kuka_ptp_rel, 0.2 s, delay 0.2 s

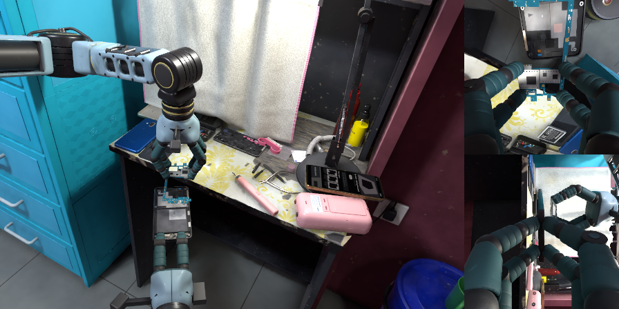R joints 13 32 -41 97 126 -43 -94, 433 25 46, 16 99 -1, 0 1 100, 0, tips 19 -8 130, 19 7 130, -19 7 130, -19 -8 131. L joints 67 44 -64 103 76 -101 38, 478 182 83, 1 -2 -100, -97 26 -2, 36, tips 19 25 131, 19 -26 131, -19 -26 131, -19 26 131. Torso joints 551. Camera 371 -366 560, 30 73 -61, 95 -31 10

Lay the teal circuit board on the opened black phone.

L: PTP_REL {A1 -0.16, A2 -1.15, A3 -0.57, A4 0.26, A5 -0.75, A6 -0.19, A7 1.65}
L: GRIP(20.9)
